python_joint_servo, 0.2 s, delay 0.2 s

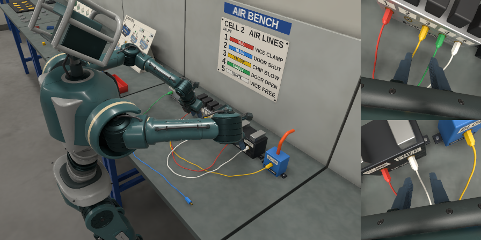R joints 99 41 -123 95 -116 53 -101, 573 -248 98, 46 -10 -88, -20 -98 1, 32. L joints 89 13 -107 84 62 -70 91, 559 30 102, 44 7 -89, 18 -98 1, 32. Torso joints 476. Base. Camera -229 -903 943, 48 65 -58, 81 -59 0
right.servo_j([1.724, 0.720, -2.144, 1.656, -2.028, 0.932, -1.767])
right.gripper.move(0.032)
left.servo_j([1.546, 0.224, -1.869, 1.466, 1.087, -1.226, 1.590])
left.gripper.move(0.032)
torso.move(0.476)
base.move(0.000, 0.000, 0.000)

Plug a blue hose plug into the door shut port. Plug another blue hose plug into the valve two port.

right.servo_j([1.732, 0.787, -2.163, 1.899, -2.159, 1.137, -1.350])
left.servo_j([1.552, 0.467, -1.902, 1.791, 1.016, -1.368, 1.905])
torso.move(0.480)
